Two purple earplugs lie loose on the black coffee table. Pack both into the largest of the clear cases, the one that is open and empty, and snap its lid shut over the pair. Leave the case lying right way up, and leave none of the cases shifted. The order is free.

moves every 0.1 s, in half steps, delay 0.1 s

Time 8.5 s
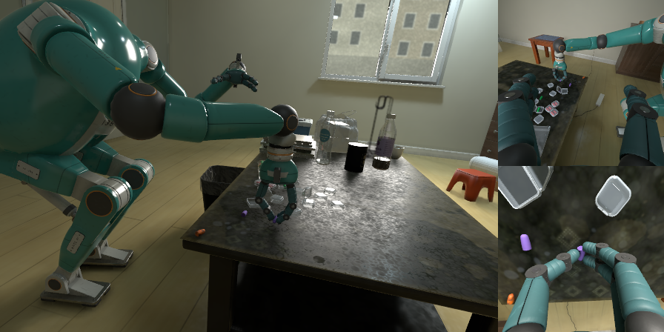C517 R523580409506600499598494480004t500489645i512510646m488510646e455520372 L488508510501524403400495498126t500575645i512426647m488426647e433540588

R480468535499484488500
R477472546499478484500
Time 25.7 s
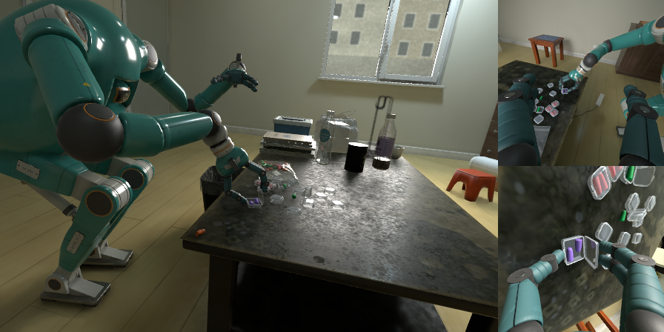C517 R509579435558580513578440517048t500468645i512532647m488532646e439529362 L488508510501524403400495498126t500575645i512426647m488426647e433540588

R494500500501500492500t500504500i500497500m500497500
R494502500502500494500t500505500i500495500m500495500
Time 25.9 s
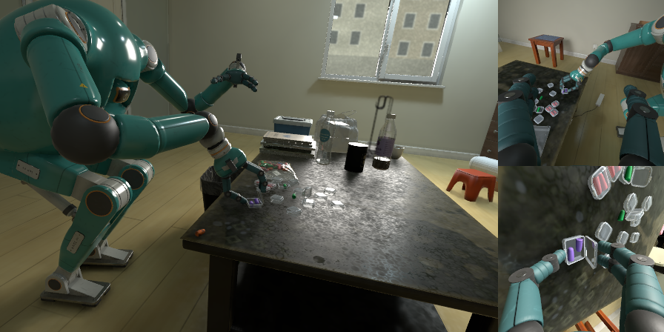C517 R508579435561578513576438517044t500470645i512531647m488530646e438530361 L488508510501524403400495498126t500575645i512426647m488426647e433540588

R496502498502500494500
R496502498502500494500t500505500i500495500m500495500
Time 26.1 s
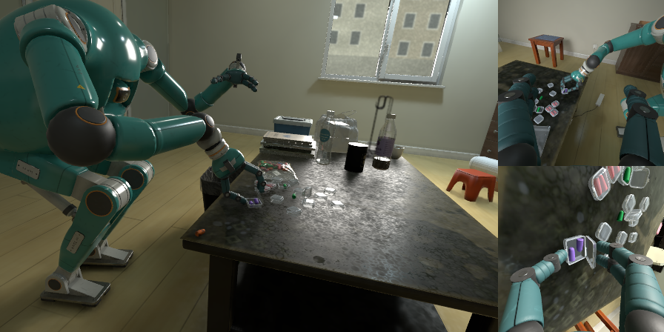C517 R508579434562577514575436517039t500472645i512528647m488528646e436530361 L488508510501524403400495498126t500575645i512426647m488426647e433540588

R496502498502500494500t500501500i500499500m500499500
R496502500t500503500i500497500m500498500
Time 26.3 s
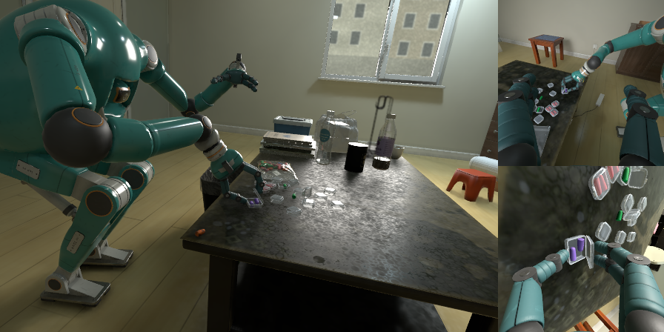C517 R508580434564576514574435516035t500474645i512526647m488526646e435531360 L488508510501524403400495498126t500575645i512426647m488426647e433540588

R496502500500500498500t500503500i500497500m500497500
R496504500500500498500t500502500i500498500m500499500
